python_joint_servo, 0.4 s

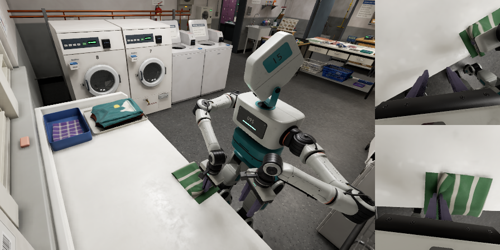R joints 98 -11 -108 70 -78 83 70, 434 76 878, 2 -15 -99, 13 -98 15, 7. L joints 86 71 -69 122 -83 99 38, 387 297 998, 9 -8 -99, -21 -98 6, 59. Torso joints 349. Base. Camera 867 591 1731, -41 -71 -57, -88 46 6
right.servo_j([1.714, -0.192, -1.894, 1.218, -1.359, 1.443, 1.229])
right.gripper.move(0.007)
left.servo_j([1.496, 1.247, -1.198, 2.123, -1.451, 1.722, 0.672])
left.gripper.move(0.059)
torso.move(0.349)
base.move(0.000, 0.000, 0.000)

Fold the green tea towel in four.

right.servo_j([1.707, -0.187, -1.896, 1.224, -1.365, 1.428, 1.232])
right.gripper.move(0.006)
